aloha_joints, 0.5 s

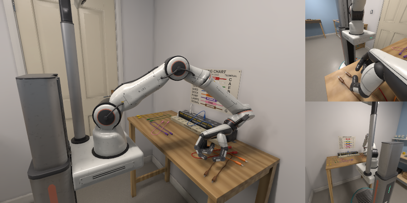R joints 24 50 77 -143 -127 85, 443 -261 45, -43 -35 -83, -64 77 1, 7, tips 24 46 155, 25 87 157, 9 62 105, -14 57 94, -31 56 85. Torso joints 556. Base. Camera -81 -642 472, 48 84 -24, 87 -50 1
[0.415, 0.869, 1.346, -2.491, -2.213, 1.475, 0.05, 0.024, 0.046, 0.155, 0.025, 0.087, 0.157, 0.009, 0.062, 0.105, -0.014, 0.057, 0.094, -0.031, 0.056, 0.085, 0.556, 0.000, 0.000, 0.000]

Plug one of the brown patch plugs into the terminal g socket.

[0.421, 0.886, 1.370, -2.551, -2.150, 1.441, 0.05, 0.024, 0.046, 0.155, 0.025, 0.087, 0.157, 0.009, 0.062, 0.105, -0.014, 0.057, 0.093, -0.030, 0.056, 0.084, 0.556, 0.000, 0.000, 0.000]
